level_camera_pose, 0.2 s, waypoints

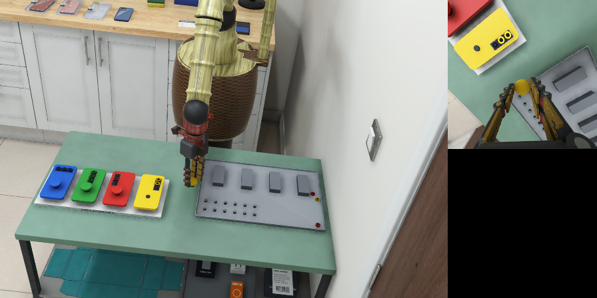R -5 1119 1241, 1 100 0, 58 -1 82, 36. Base. Camera 1220, 6 62 78, 100 -9 0
R499780560501600500558499582036 B500500500

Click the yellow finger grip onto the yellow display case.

R485780556500600500566500575027
